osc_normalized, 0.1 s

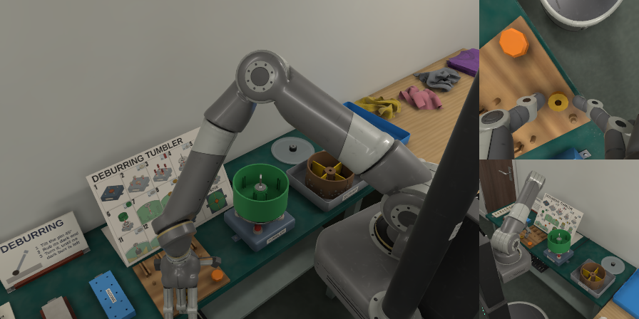R 355 409 834, 0 0 -100, -87 48 0, 43, tips 0 -35 176, 30 125 157, 0 32 178, -30 120 161. Base. Camera -245 574 1812, 67 -38 -64, -49 -87 -1

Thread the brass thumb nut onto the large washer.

[0.000, 0.000, 0.000, 0.000, 0.000, 0.000, 0.54, 0.000, 0.000, 0.000, 0.000, 0.000, 0.000, 0.000, 0.000, 0.000, 0.000, 0.000, 0.000, 0.000, 0.000, 0.000]
